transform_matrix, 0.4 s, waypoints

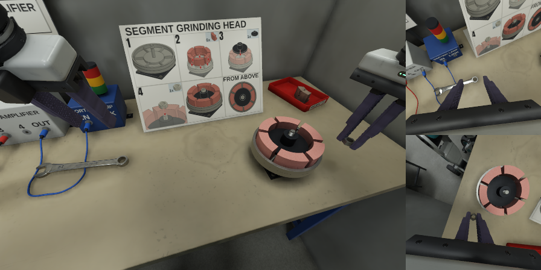R 377 -344 962, 0 0 -100, 91 41 0, 18. L 416 200 1011, 35 -4 -93, -10 -99 0, 60. Base. Head -3 46. Camera 151 -5 1228, 70 -4 -72, -6 -100 0
right matrix: -0.409 0.913 -0.003 0.377 0.913 0.409 -0.002 -0.344 -0.001 -0.003 -1.000 0.962; gripper: 0.018
left matrix: 0.929 -0.105 0.354 0.416 -0.098 -0.994 -0.038 0.200 0.356 0.001 -0.935 1.011; gripper: 0.060
base: 0.000 0.000 0.000
head: -0.060 0.798

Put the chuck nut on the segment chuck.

right matrix: -0.737 0.676 0.001 0.398 0.676 0.737 0.003 -0.285 0.001 0.003 -1.000 0.984; gripper: 0.000
left matrix: 0.929 -0.105 0.354 0.416 -0.098 -0.994 -0.039 0.200 0.356 0.001 -0.934 1.012
head: -0.062 0.797
